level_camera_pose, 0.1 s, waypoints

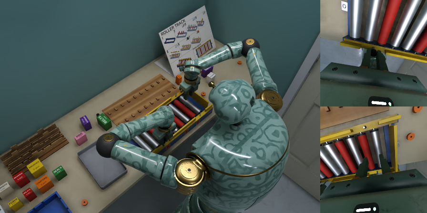R 169 1158 984, 0 100 0, 73 0 68, 32. L 34 1185 715, 0 100 0, 73 0 68, 17. Base. Camera 2134, 1 79 62, 100 -1 0
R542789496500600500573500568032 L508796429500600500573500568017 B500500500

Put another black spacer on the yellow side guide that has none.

R542789496500600500574500567032 L508797429499600500573501568000
